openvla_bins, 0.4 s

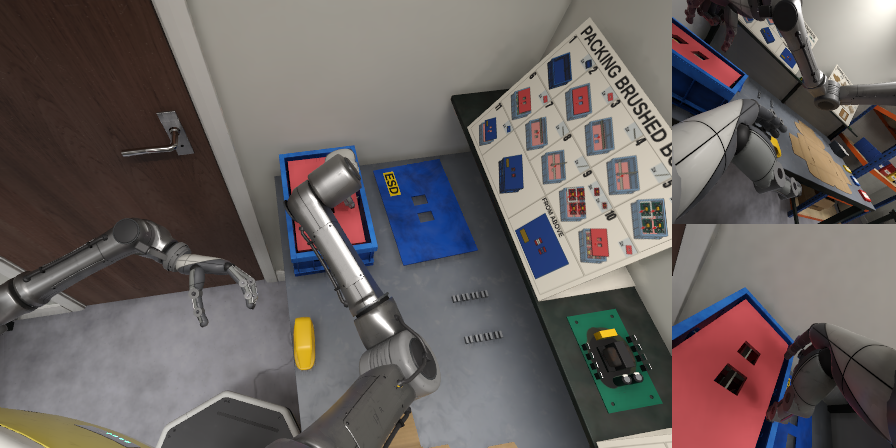R 22 -90 970, 25 40 88, -13 -89 44, 55, tips 11 2 134, 17 99 136, 7 47 80, -11 43 71. L -223 175 831, 37 89 -25, -92 33 -19, 81, tips 11 -3 134, 25 -99 136, 6 -100 136, -11 -100 132. Base. Camera 1766, 0 -48 -88

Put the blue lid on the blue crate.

199 125 144 125 119 127 79 131 138 119 128 116 119 128 128 128 128 128 128 128 128 128 128 128 128 199 128 128 128 128 128 128 128 128 128 128 128 128 128 128 128
